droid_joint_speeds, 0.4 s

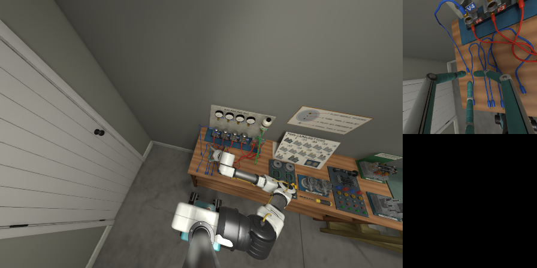R joints 47 38 -81 132 30 -74 -135, 468 45 160, 38 39 -84, -59 -59 -55, 23, tips 0 -18 200, 15 9 200, -16 9 200. Torso joints 534. Base. Camera 39 9 1183, 49 13 -86, 25 -97 0

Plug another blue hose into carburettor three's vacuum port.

[0.05, -0.44, 0.03, -0.33, 0.82, -0.67, 0.45, 0.87, 0.000, 0.000, 0.000, 0.000, 0.000, 0.000, 0.000, 0.000, 0.000, 0.001, 0.000, 0.000, 0.000]
